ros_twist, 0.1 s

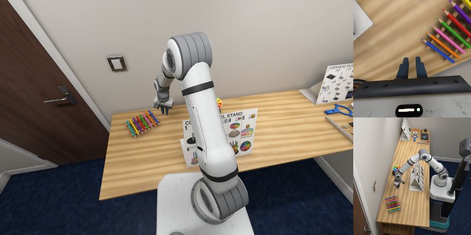R 560 182 135, -1 0 -100, 33 94 0, 16. Base. Camera -1 145 784, 62 -4 -78, -7 -100 0

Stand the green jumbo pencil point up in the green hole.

twist: {linear: {x: -0.065, y: 0.208, z: -0.085}, angular: {x: -0.07, y: -0.01, z: 1.09}}
gripper: {position: 0.016}
cmd_vel: {linear: {x: 0.000, y: 0.000}, angular: {z: 0.00}}
